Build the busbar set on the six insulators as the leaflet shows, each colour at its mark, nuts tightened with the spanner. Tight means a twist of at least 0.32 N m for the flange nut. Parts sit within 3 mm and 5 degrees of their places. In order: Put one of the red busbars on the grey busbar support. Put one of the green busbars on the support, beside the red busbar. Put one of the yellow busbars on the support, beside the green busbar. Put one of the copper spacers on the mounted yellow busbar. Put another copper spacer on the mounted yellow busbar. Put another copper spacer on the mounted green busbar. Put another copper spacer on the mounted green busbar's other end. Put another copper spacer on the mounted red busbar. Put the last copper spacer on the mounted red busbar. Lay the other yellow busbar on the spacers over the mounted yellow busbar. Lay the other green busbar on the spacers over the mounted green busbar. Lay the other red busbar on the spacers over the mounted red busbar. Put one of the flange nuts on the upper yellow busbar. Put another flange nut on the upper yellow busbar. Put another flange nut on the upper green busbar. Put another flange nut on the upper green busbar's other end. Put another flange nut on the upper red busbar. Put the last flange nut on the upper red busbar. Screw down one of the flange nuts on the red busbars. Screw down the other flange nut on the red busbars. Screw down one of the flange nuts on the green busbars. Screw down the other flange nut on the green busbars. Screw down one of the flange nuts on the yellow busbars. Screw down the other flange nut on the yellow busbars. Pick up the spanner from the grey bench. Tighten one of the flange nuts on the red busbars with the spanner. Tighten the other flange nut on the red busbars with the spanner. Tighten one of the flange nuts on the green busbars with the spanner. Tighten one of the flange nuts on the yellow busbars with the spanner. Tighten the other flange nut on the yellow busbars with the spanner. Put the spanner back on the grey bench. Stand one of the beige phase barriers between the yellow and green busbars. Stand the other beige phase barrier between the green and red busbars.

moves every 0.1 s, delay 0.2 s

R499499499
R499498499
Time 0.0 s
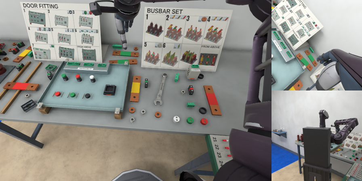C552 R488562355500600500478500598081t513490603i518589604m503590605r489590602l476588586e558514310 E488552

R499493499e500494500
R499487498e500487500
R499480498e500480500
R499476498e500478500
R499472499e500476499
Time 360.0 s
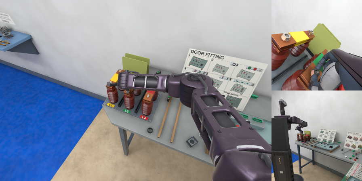C549 R490636372500600506527494596007t515525590i515550592m506538553r492536547l482535543e541574315 E491549

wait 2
Rt500503499i501496499
Rt499500500i500499500
Rt500498500i500502500
Rt499495500i499505499
Rt499493500i499510499m500499502r500500501l500500501
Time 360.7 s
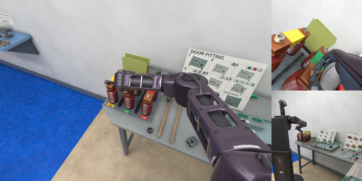C549 R490636372501600505531495595008t516524590i515551592m506538553r492536547l482535543e540574315 E491549

Rt498492501i499508500m500499506r500497503l501498502
Rt499498500i499504500m500499506r500498505l500498504
Rt500501500m500500505r500499503l500499503
R499494498t500503500m500500504r500500502e501494502
R499486499r500500502l500500501e502485504
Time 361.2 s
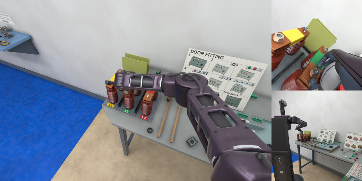C549 R490637372501600505530495595018t514517591i514560592m506537559r492534551l482533546e540574315 E491549

R499478499499500500500l500500501e501476506
R499471499498500500500r500500502l500500501e500468507
R500470499497500500500r500500503l501500503e500467506
R499472499497500500500e500470504
R499481499497500500500e499479502
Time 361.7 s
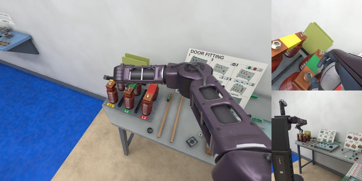C549 R490626372500600503530497595016t514519591i514560591m506537562r492533554l482533548e541562318 E491549

R499490499e498488501
hold
hold
hold
hold
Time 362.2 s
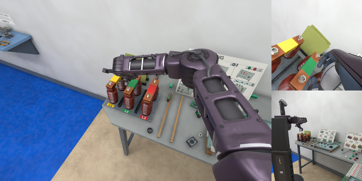C549 R491621372500600501530499595016t514519591i514560592m506537562r492533556l482533550e541556318 E491549

B500496498
B499490494
B498483489
B497476484
B497469480
B496462476
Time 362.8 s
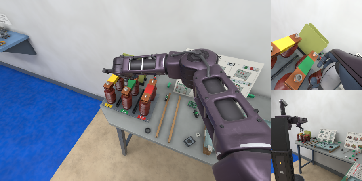C549 R491621372501600501530499595016t514519591i514560592m506537562r492533556l482533550e544556318 E491549

B496456472
B495451468
B494446465
B493442463
B492439461
